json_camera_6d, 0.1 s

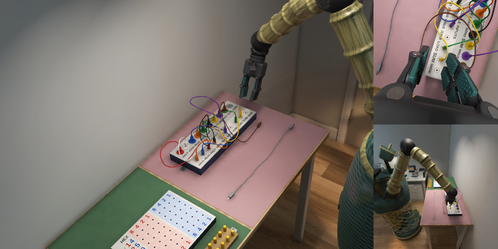R 262 -126 1815, -17 91 37, -80 -35 48, 36. Base. Camera 1270, -9 -76 -65
{"arm": {"position": [0.262, -0.126, 1.815], "rotation": [-0.570, 0.218, -0.792, -0.804, -0.348, 0.483], "gripper": 0.036}, "base": [0.000, 0.000, 0.000]}

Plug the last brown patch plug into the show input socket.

{"arm": {"position": [0.285, -0.083, 1.822], "rotation": [-0.572, 0.449, -0.687, -0.820, -0.322, 0.472], "gripper": 0.037}, "base": [0.000, 0.000, 0.000]}
